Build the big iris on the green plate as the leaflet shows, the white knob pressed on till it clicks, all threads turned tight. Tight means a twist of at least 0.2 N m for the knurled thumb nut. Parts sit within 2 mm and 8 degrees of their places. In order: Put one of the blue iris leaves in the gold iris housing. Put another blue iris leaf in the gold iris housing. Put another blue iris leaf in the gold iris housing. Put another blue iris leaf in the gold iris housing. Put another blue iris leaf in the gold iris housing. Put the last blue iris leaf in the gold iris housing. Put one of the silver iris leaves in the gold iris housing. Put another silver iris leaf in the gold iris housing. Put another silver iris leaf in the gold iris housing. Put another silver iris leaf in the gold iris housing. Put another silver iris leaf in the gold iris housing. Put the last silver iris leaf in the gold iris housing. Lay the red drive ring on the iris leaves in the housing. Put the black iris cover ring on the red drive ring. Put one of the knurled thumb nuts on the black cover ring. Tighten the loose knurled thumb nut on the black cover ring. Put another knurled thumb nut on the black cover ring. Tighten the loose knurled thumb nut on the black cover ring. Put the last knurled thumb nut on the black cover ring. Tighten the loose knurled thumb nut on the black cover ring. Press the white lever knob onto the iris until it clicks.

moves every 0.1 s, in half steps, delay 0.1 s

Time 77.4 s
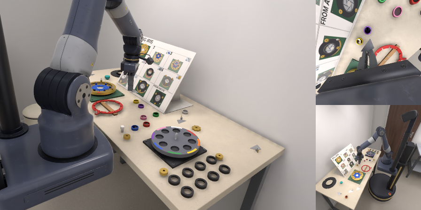C525 R470595497500600499490499401008e454480437

R399500564500518502500
R399498564502518502500
R401498564502516502500
R401500564500516500500
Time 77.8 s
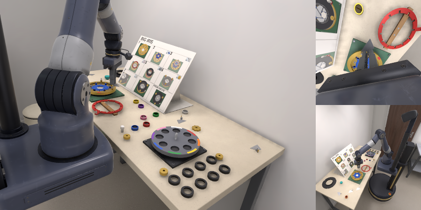C525 R448595512500600499477499403008e445484445

R405500561500516500500
R412506556500514502500
R426514546500512502500
R449522531502510500500
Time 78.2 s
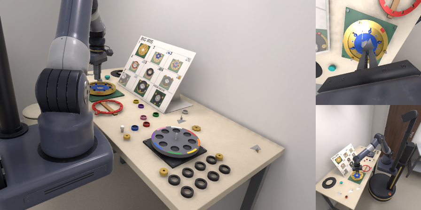C525 R428597524500600499466499406008e436492454

R471526516502506500500
R487522507
R497516503
hold
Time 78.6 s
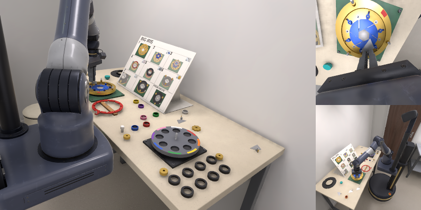C525 R424602527500600499464499407008e433496457

hold
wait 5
R502500498
hold
hold
